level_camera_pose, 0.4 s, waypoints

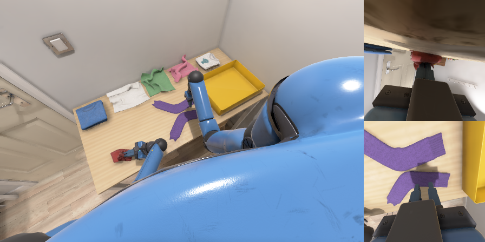R 67 740 493, 0 100 0, 90 0 43, 22. L -321 811 186, -92 36 -14, 15 0 -99, 4. Base. Camera 851, 0 89 45, 100 0 0
R517685373500600500590500543022 L420703297408536486515500401004 B500500500

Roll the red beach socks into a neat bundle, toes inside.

L421703297406531486515500401006
